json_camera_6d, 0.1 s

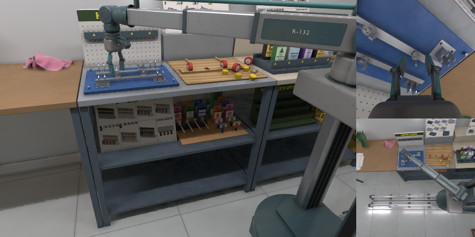R -280 -228 1072, -1 87 49, -63 37 -68, 46. Base. Camera 1202, 1 -87 -49
{"arm": {"position": [-0.280, -0.228, 1.072], "rotation": [0.777, 0.314, -0.545, -0.629, 0.373, -0.682], "gripper": 0.046}, "base": [0.000, 0.000, 0.000]}

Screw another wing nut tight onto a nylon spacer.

{"arm": {"position": [-0.279, -0.217, 1.080], "rotation": [0.772, 0.318, -0.551, -0.636, 0.370, -0.677], "gripper": 0.046}, "base": [0.000, 0.000, 0.000]}
